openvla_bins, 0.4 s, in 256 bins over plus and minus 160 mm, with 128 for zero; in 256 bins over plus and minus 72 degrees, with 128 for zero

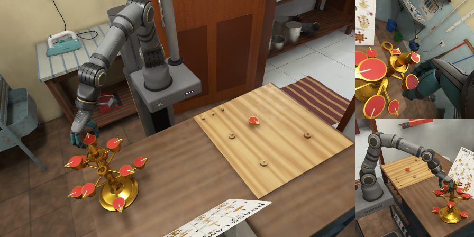R -288 72 776, 11 69 72, -63 61 -48, 40, tips 12 11 105, 18 63 105, 4 64 106. Base. Camera 830, -12 -69 -71

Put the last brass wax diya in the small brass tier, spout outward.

138 108 110 128 128 128 157 128 126 128 128 132 128 128 132 128 128 128 128
